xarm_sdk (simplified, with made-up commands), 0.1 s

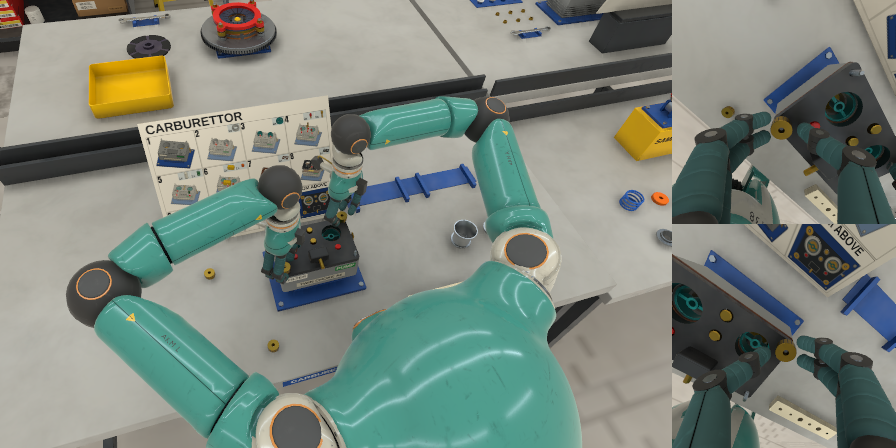R 429 -135 138, 1 0 -100, 34 -94 0, 28, tips 0 -24 146, 12 22 147, -12 22 146. L 393 38 134, -1 0 -100, 49 -87 -1, 29, tips 0 23 145, 12 -22 147, -12 -22 146. Base. Camera -35 287 932, 45 -40 -80, -60 -80 6
right.set_servo_cartesian([429.0, -134.6, 137.8, 179.8, -0.4, 19.9])
right.set_gripper_position(191)
right.move_thumb(0.0, -23.5, 145.7)
right.move_index(11.5, 22.0, 146.9)
right.move_middle(-11.5, 21.8, 146.4)
left.set_servo_cartesian([392.8, 38.4, 134.4, -179.6, 0.3, 29.4])
left.set_gripper_position(193)
left.move_thumb(0.0, 23.4, 145.2)
left.move_index(11.5, -22.1, 146.7)
left.move_middle(-11.5, -22.4, 146.4)
base.move(0.0, 0.0, 0.0)

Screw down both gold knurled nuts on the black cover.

right.set_servo_cartesian([428.2, -135.6, 137.7, 179.8, -0.1, 48.5])
right.move_thumb(0.0, -23.7, 145.7)
right.move_index(11.5, 21.9, 147.0)
left.set_servo_cartesian([393.4, 39.2, 134.2, -179.7, -0.2, 57.9])
left.set_gripper_position(195)
left.move_thumb(0.0, 23.4, 145.3)
left.move_index(11.5, -22.6, 146.8)
left.move_middle(-11.5, -23.0, 146.8)
